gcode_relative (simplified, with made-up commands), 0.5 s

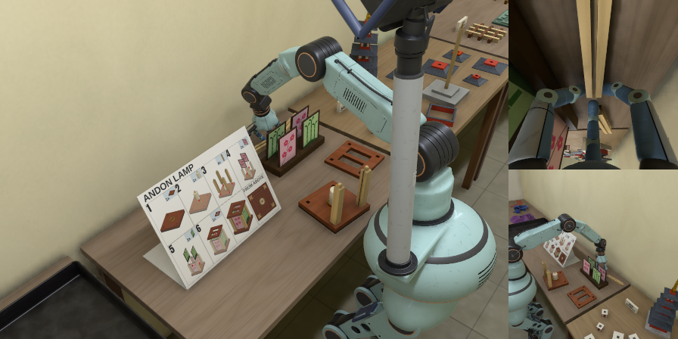R 595 -159 22, -3 -29 -96, 82 -55 15, 23, tips 0 -19 146, 18 11 146, -16 9 145. Base. Camera -362 987 1104, 52 -57 -63, -75 -66 -2

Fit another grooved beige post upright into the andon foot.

G91 G1 X0.2 Y2.9 Z13.7 A1.2 B0.0 C0.0 S20.3
M100 (thumb) 0.0 -0.9 0.9
M100 (index) 1.4 0.3 0.2
M100 (middle) -1.2 0.2 0.0
